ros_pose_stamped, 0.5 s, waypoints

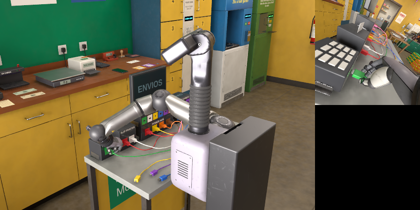R 551 -39 900, 37 -10 -92, -21 -98 2, 10, tips 11 26 105, 21 50 106, 5 48 105, -9 36 47. Base. Camera -466 741 1617, 64 -68 -36, -73 -68 -1
pose: {position: {x: 0.5508, y: -0.0395, z: 0.9004}, orientation: {x: 0.975, y: -0.100, z: 0.195, w: 0.031}}
gripper: {position: 0.0100}
thumb: {thumb_x: 0.0113, thumb_y: 0.0262, thumb_z: 0.1051}
index: {index_x: 0.0207, index_y: 0.0499, index_z: 0.1062}
middle: {middle_x: 0.0052, middle_y: 0.0478, middle_z: 0.1050}
ring: {ring_x: -0.0087, ring_y: 0.0360, ring_z: 0.0470}
base: {forward: 0.0000, left: 0.0000, turn_left: 0.000}

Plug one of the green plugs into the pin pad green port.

pose: {position: {x: 0.5599, y: -0.0374, z: 0.9014}, orientation: {x: 0.966, y: -0.128, z: 0.222, w: 0.033}}
gripper: {position: 0.0001}
thumb: {thumb_x: 0.0144, thumb_y: 0.0474, thumb_z: 0.0973}
index: {index_x: 0.0182, index_y: 0.0381, index_z: 0.1020}
middle: {middle_x: 0.0046, middle_y: 0.0396, middle_z: 0.1008}
ring: {ring_x: -0.0090, ring_y: 0.0353, ring_z: 0.0477}
base: {forward: -0.0001, left: 0.0000, turn_left: 0.000}
